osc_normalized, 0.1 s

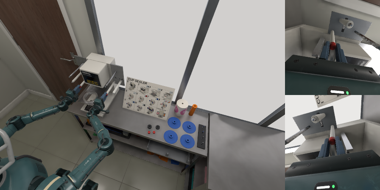R 739 -85 190, 100 0 0, 0 0 -100, 20. L 738 164 190, 100 0 0, 0 0 100, 20. Base. Camera 122 -585 1077, 62 19 -76, 32 -95 3

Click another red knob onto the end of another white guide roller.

[0.000, 0.000, 0.000, 0.000, 0.000, 0.000, 1.00, 0.000, 0.000, 0.000, 0.000, 0.000, 0.000, 1.00, 0.000, 0.000, 0.000]
